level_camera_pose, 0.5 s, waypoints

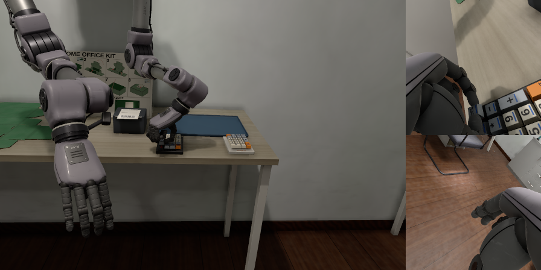R -190 367 490, 0 100 0, 57 0 -82, 96, tips 15 -12 123, 26 105 124, 5 106 125, -16 106 122, -40 102 103. L -118 427 949, 0 100 0, 97 0 23, 4, tips 16 -31 108, 22 -57 110, 5 -44 71, -11 -40 63, -27 -38 57. Base. Camera 460, 2 38 93, 100 -6 0
R453592373500600500557500418096t500500500i500500500m500500500r500500500l500500500 L471607487500600500597500523004t500500500i500500500m500500500r500500500l500500500 B500500500

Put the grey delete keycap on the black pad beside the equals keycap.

R453592372 L471609487500600500598500520001t500498499i500502499r500500501
